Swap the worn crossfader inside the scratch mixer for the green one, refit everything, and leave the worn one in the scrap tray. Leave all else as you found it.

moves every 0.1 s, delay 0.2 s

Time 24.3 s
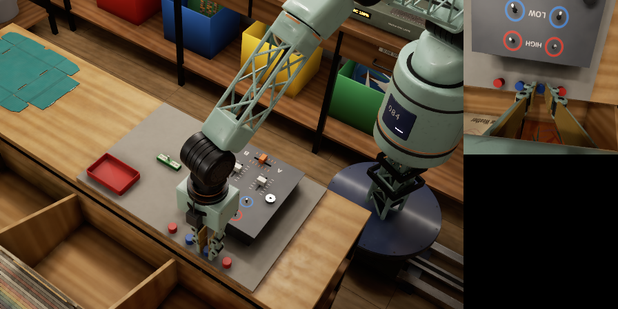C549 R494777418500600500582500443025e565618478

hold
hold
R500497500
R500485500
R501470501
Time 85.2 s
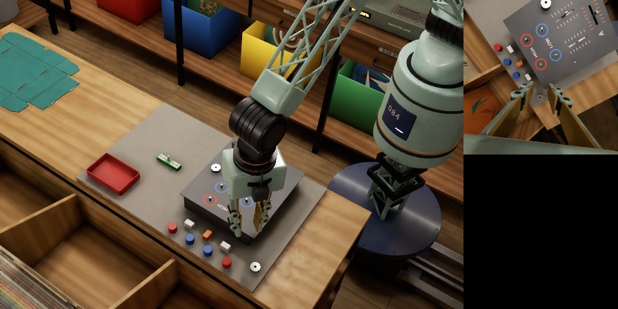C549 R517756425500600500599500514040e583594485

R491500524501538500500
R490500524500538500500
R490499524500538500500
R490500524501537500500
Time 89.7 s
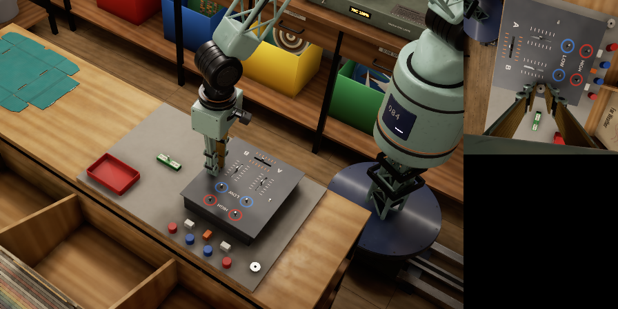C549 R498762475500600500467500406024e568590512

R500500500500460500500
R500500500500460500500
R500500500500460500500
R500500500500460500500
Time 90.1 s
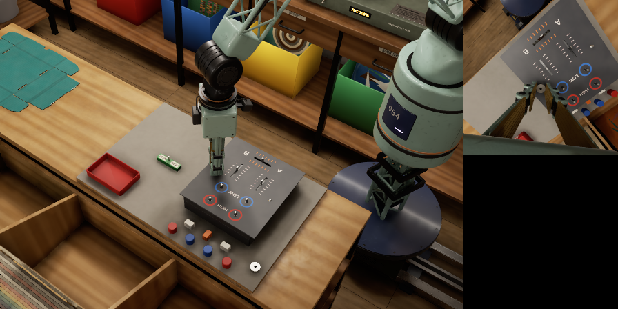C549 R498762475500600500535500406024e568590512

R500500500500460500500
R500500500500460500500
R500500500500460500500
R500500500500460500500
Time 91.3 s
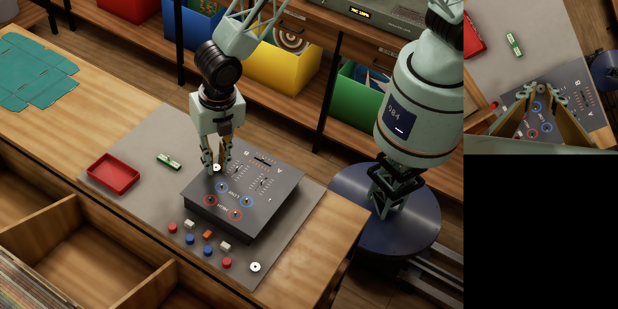C549 R498762475500600500586500551024e568590512

R500500500500460500500
R500500500500460500500
R500500500500460500500
R500500500500460500500
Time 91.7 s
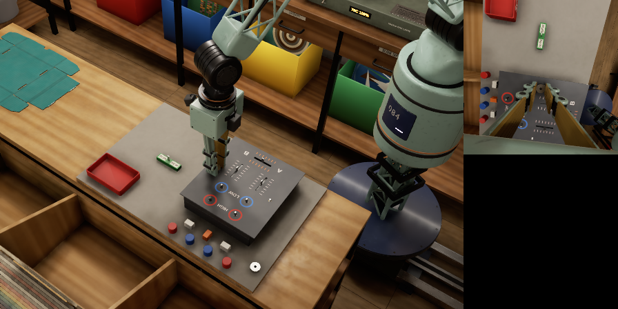C549 R498762475500600500535500594024e568590512

R500500500500460500500
R500500500500466500500
R500500500500481500500
hold
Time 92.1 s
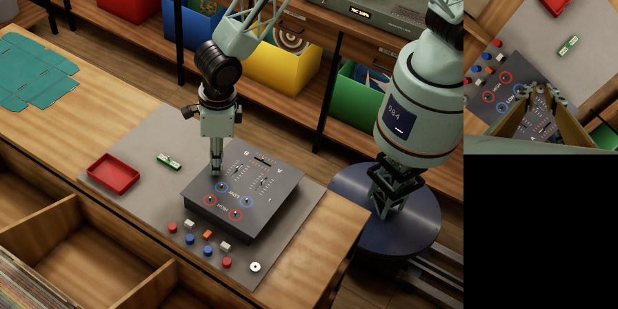C549 R498762475500600500478500598024e568590512

hold
R500500500500518500510
R500500500500535500509
R500500500500541500500
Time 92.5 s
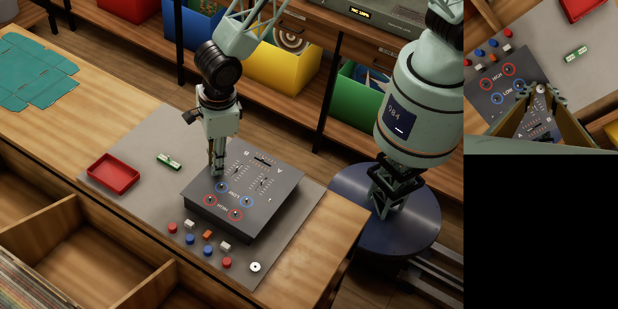C549 R498762475500600500476500597024e568590512

R500500500500541500500
R500500500500540500500
R500500500500540500500
R500500500500541500500
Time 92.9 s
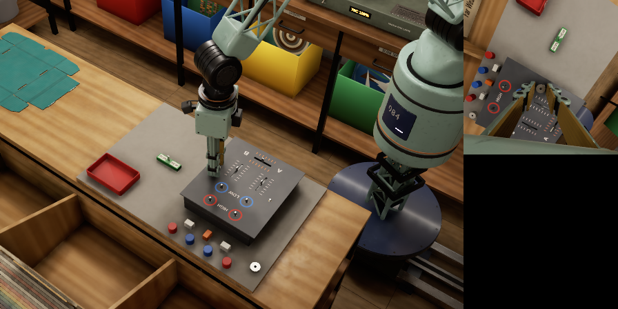C549 R498762475500600500544500590033e568590512

R500500500500541500500
R500500500500540500500
R500500499500540500500
R500500499500541500500
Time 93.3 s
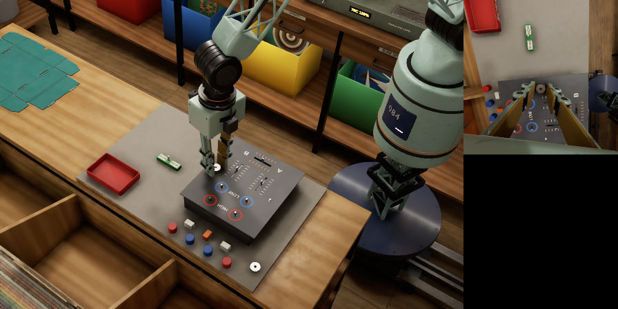C549 R498762475500600500584500555033e568590512

R500500500501541500500
R500500501500540500500
R500500500500540500500
R500500500500541500500
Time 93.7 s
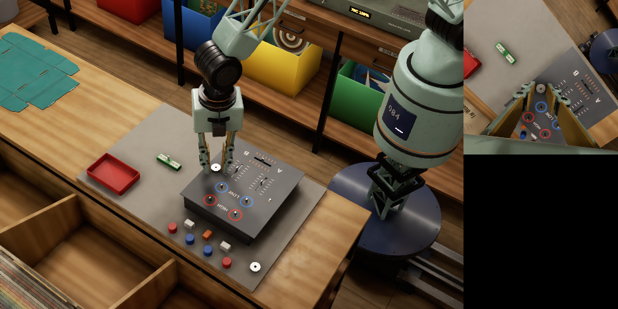C549 R498762475500600500600500496033e568590512

R500500499500541500500
R500500500500540500500
R500500500500540500500
R500500500500541500500
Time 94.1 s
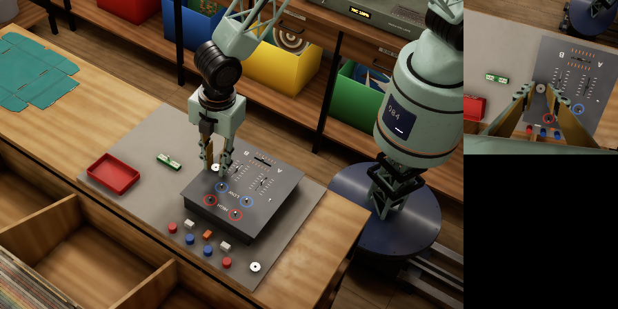C549 R498762475500600500579500439033e568590512

R500500500500541500500
R500500500500540500500
R500500500500540500500
R500500500500541500500
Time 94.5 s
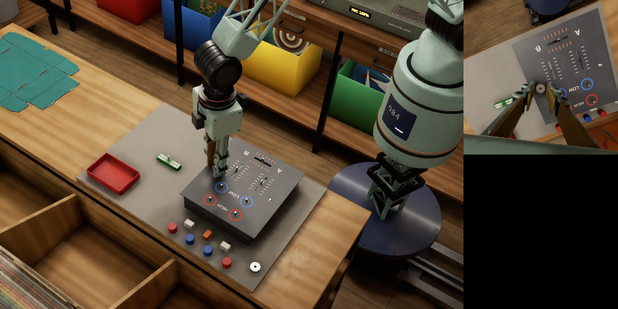C549 R498762474500600500522500402033e568590512

R500500500500541500500
R500500500500540500500
R500500500500540500500
R500500500500540500500
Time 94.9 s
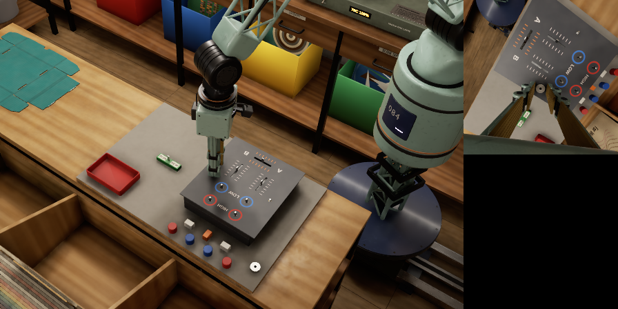C549 R498762474500600500469500405033e568590512

R500500500500541500500
R500500500500541500500
R500500500500540500500
R500500500500540500500
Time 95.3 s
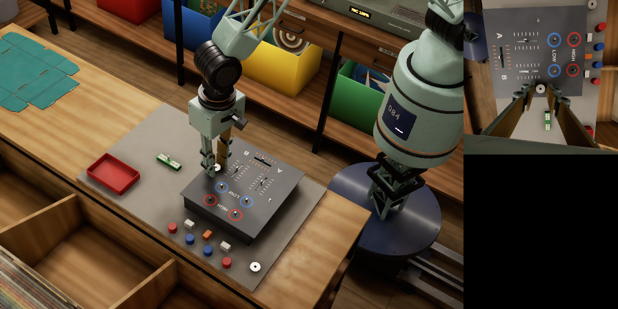C549 R498762475500600500415500447033e568590512

R500500500500541500500
R500500500500541500500
R500500500500540500500
R500500500500540500500
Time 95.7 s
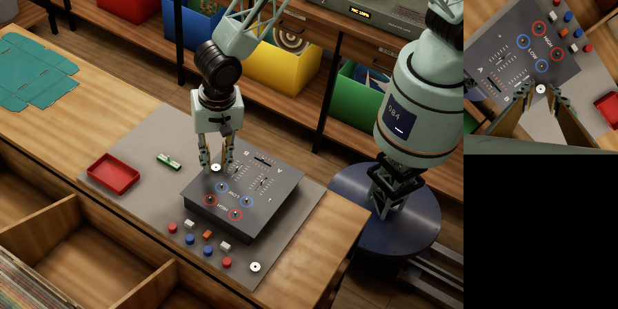C549 R498762475500600500400500498033e568590512

R500500500500541500500
R500500500500541500500
R500500500501530500467
R500500500500499500500
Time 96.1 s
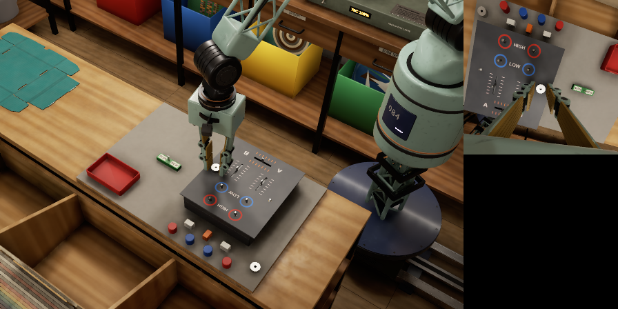C549 R498762475500600500417500556033e568590512

R500500500500472500500
R501500501500460500500
R501500500500458500500
R500500501500459500500
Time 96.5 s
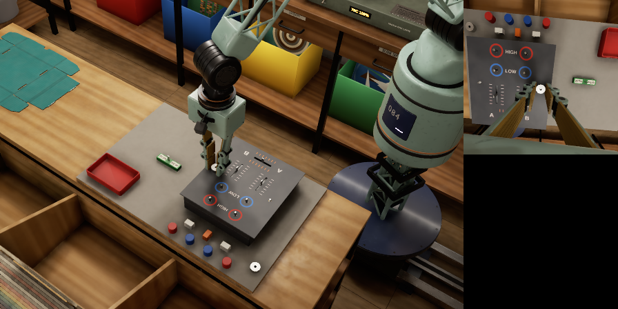C549 R498762474500600500409500541025e568590512

R500500501500459500500
R500500501500459500500
R500500500501459500500
R500500500501459500500
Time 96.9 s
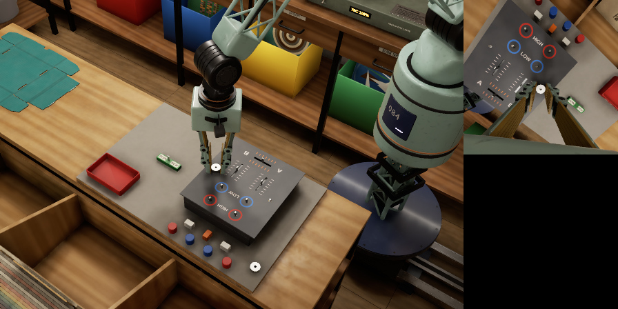C549 R498762474500600500401500488025e568590512

R500500501500459500500
R499500501500459500500
R499500501500459500500
R499500500500460500500
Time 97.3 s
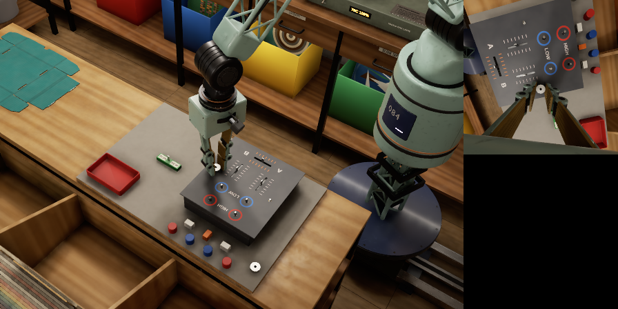C549 R498762474500600500432500427025e568590512

R499500500500460500500
R499500500500459500500
R499500500500459501500
R499500500500460501500
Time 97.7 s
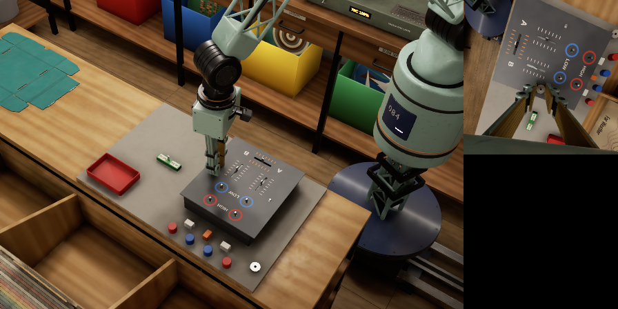C549 R498762475501600500487500401025e568590512

R499500500500460500500
R499500499500459500500
R499500499500459500500
R499500499500460500500
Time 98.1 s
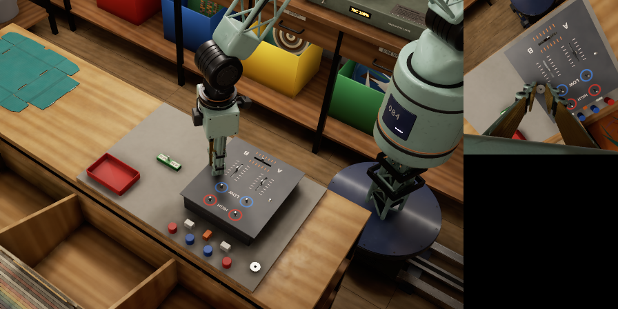C549 R498762475501600500539500408025e568590512

R499500499500460500500
R499500499499459500500
R499500499499459500500
R499500499499460500500
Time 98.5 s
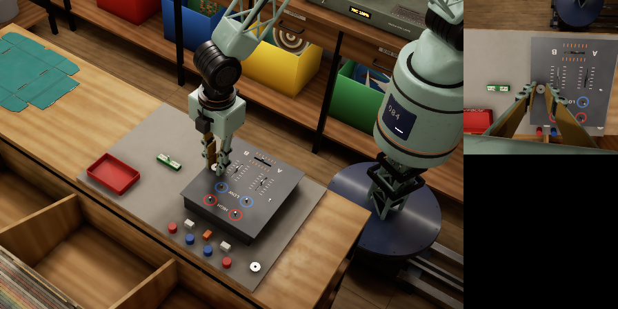C549 R498762475500600501585500448025e568590512

R499500499500460500500
R500500499500459500500
R500500499500459500500
R500500499500460500500
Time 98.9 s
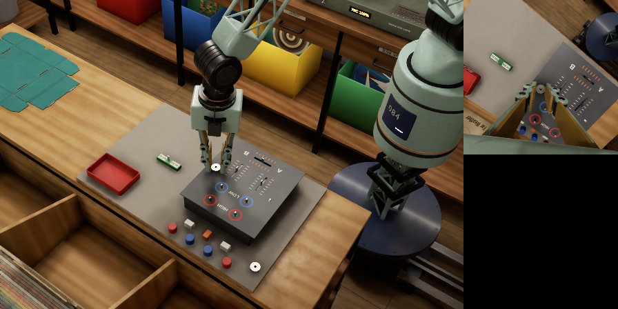C549 R498762475500600501600500506025e568590512

R500500499500460500500
R500500499500459499500
R500500499500459499500
R500500499500459499500
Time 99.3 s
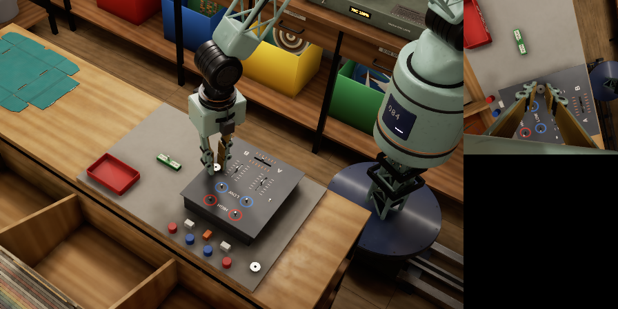C549 R498762475500600500573500569025e568590512

R501500499500460500500
R501500499500460500500
R501500499500459500500
R501500500500459499500
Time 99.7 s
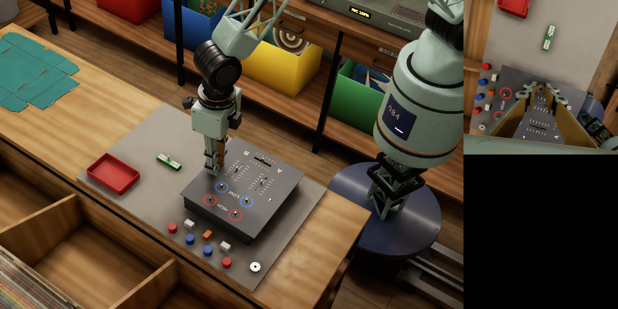C549 R498762475500600500527500596025e568590512

R501500500500467499500
R501500500500484500500
R501500500500496500500
hold
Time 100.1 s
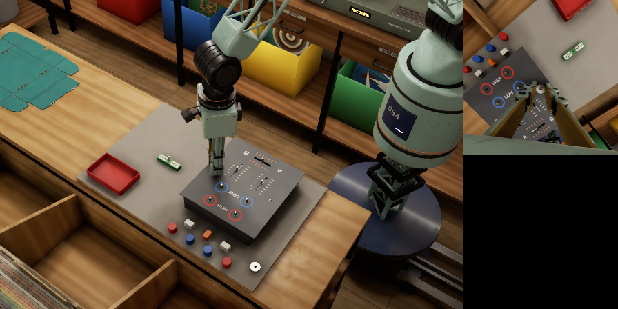C549 R498762475500600500474500597025e568590512

hold
R501500500500517500510
R501500500500535500508
R501500500500542500500
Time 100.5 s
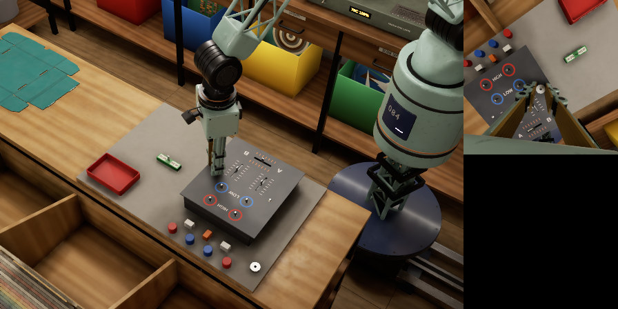C549 R498762475500600500477500597025e568590512

R500500500500542500500
R500500500500541500500
R500500500500541500500
R500500500500540500500
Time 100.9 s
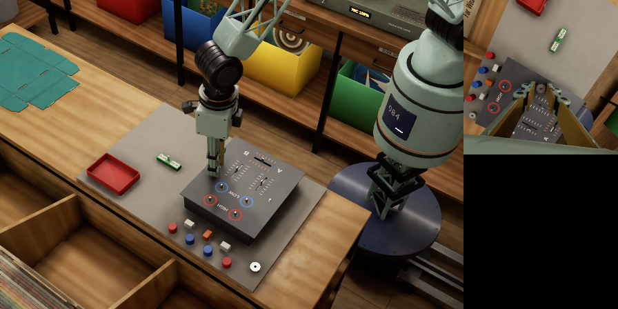C549 R498762475500600500537500593033e568590512

R500500500500540500500
R500500500500541500500
R500500500500541500500
R500500500500540500500
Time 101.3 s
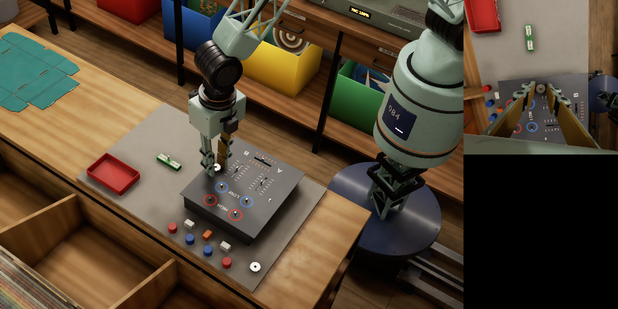C549 R498762475500600500584500554033e568590512

R500500500500540500500
R500500500500541500500
R500500500500541500500
R500500500500540500500
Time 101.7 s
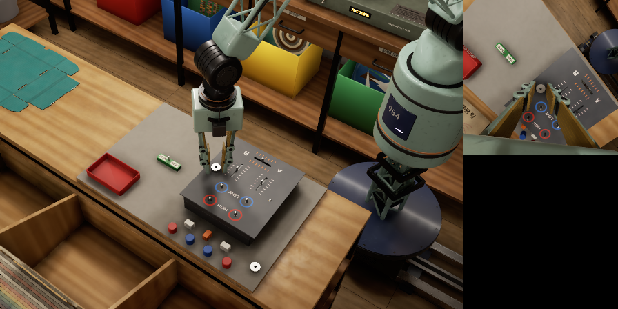C549 R498762475500600500599500488033e568590512

R500500500500540500500
R500500500500541500500
R500500500500541500500
R500500500500540500500
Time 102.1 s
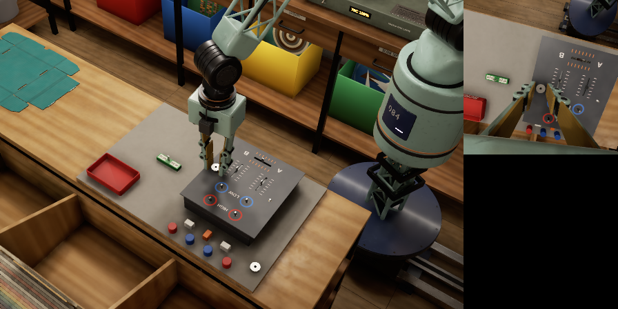C549 R498762475500600500574500433033e568590512

R500500500500540500500
R500500500500541500500
R500500500500541500500
R500500500500540500500
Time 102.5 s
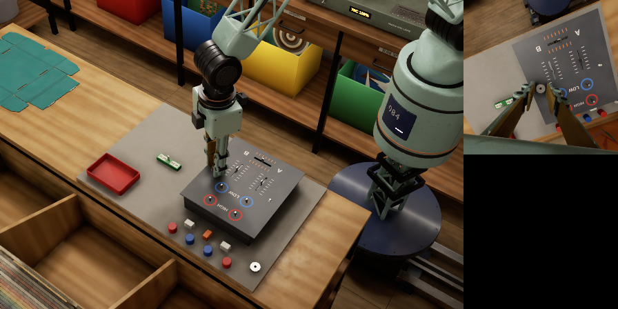C549 R498762475500600500529500404033e568590512

R500500500500540500500
R500500500500541500500
R500500500500541500500
R500500500500540500500
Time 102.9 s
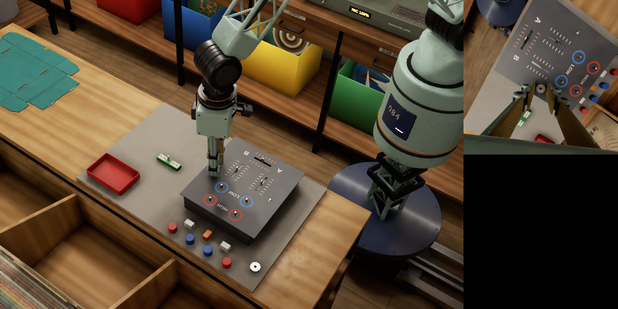C549 R498762475500600500468500405033e568590512

R500500500500540500500
R500500500500540500500
R500500500500541500500
R500500500500541500500
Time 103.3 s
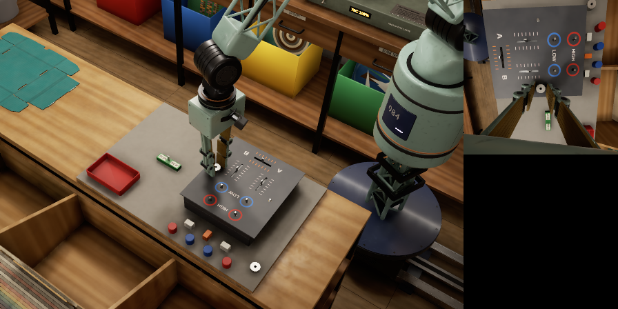C549 R498762475500600500419500441033e568590512

R500500500500540500500
R500500499500540500500
R500500499501541500500
R500500500501541500500
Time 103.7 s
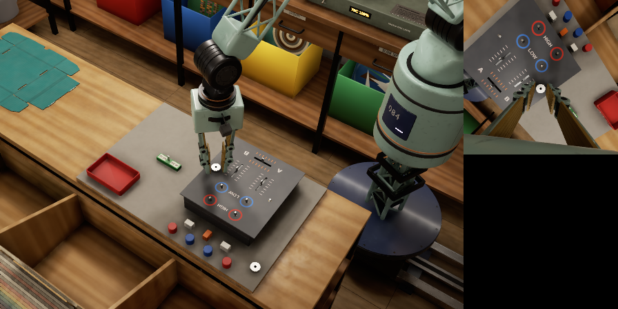C549 R498762475500600500400500506033e568590512

R500500500500540500500
R500500501500540500500
R500500500500531500467
R500500500500500500500
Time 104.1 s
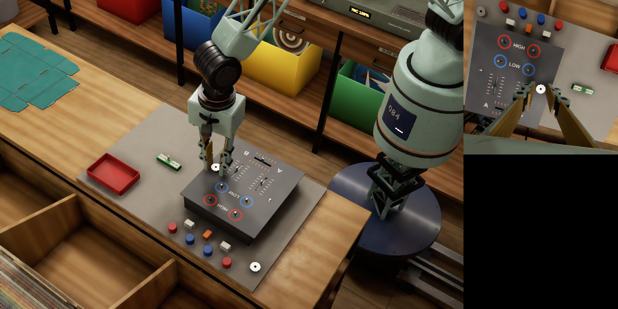C549 R498762475500600500422500563033e568590512

R500500500500471500500
R500500500500460500500
R500500500500458500500
R500500500500459500500
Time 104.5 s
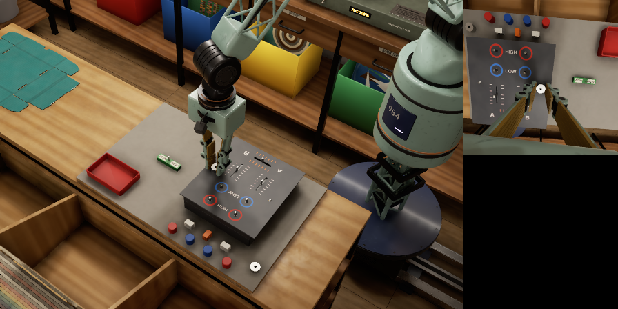C549 R498762475500600500409500541025e568590512

R500500500500459500500
R500500500500459500500
R500500500500459500500
R500500500500460500500
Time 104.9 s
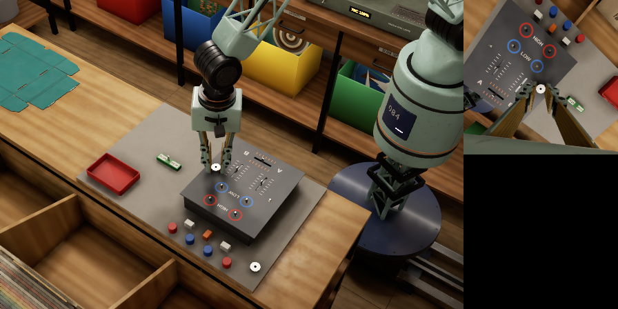C549 R498762475500600500401500488024e568590512

R500500500500460500500
R500500500500459500500
R499500500500459500500
R499500500500459499500
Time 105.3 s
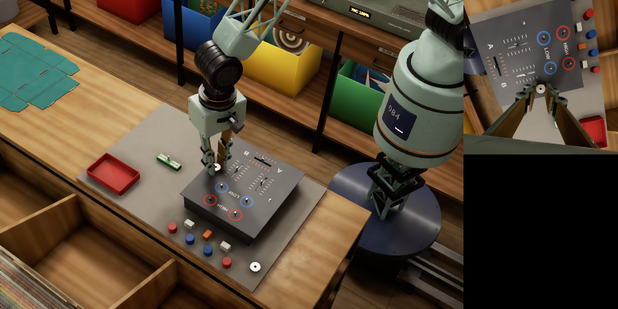C549 R498762475500600500426500433024e568590512

R499500500500460499500
R499500500500460500500
R500500500500459501500
R500500500500459501500
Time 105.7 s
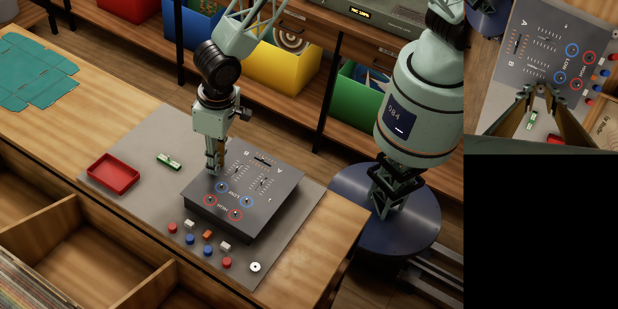C549 R498762475501600500486500401024e568590512

R500500499500460500500
R499500500500459499500
R499500500500459500500
R499500500500460501500
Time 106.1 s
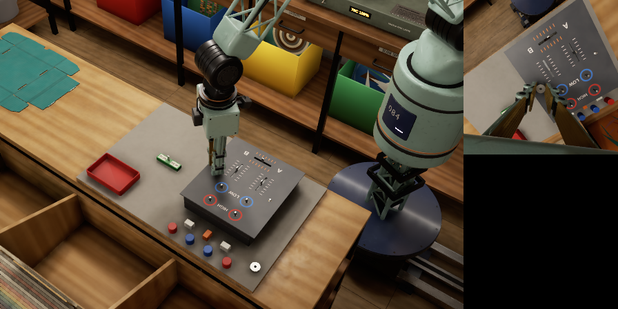C549 R498762475500600500539500408024e568590512

R500500499500460501500
R500500499500459500500
R500500499500459500500
R500500500500459500500
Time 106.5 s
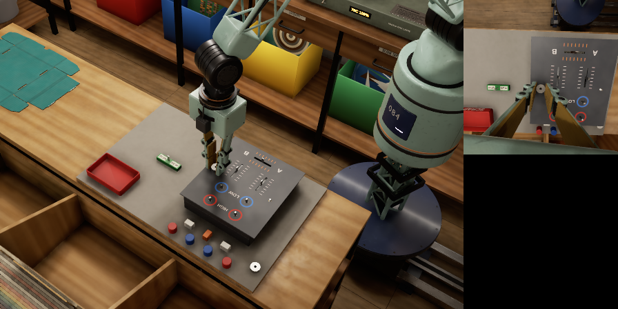C549 R498762475500600500589500454024e568590512

R500500500500460500500
R500500499500460500500
R500500499500459500500
R500500499500459500500
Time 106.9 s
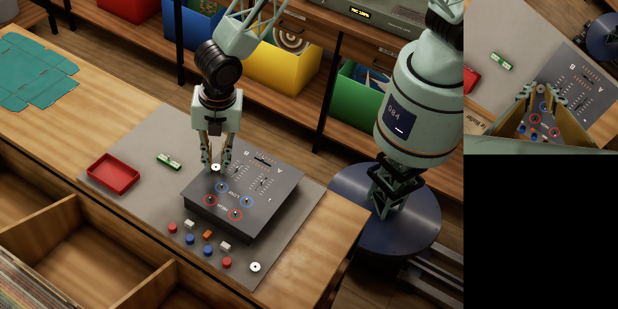C549 R498762475500600500600500506024e568590512

R500500500500459500500
R500500500500460500500
R500500500500460499500
R500500499500459499500
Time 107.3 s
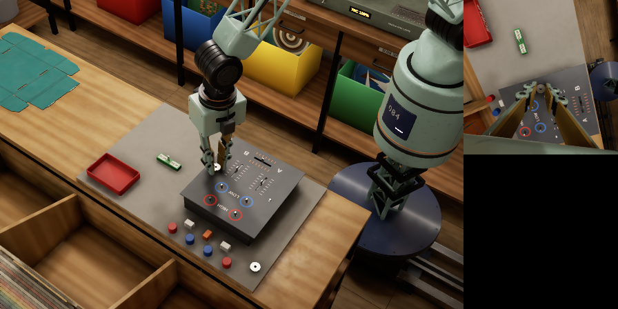C549 R498762475500600500577500563024e568589512

R500500499500459500500
R500500500500459500500
R500500500500459500500
R500500500500460500500
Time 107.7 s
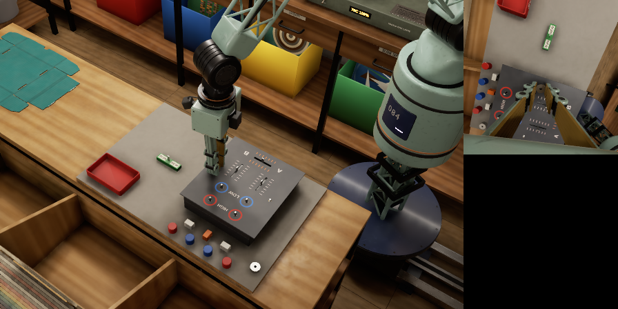C549 R498762475500600500527500596024e568590512

R500500499500468500500
R500500500500483500500
hold
R500500500
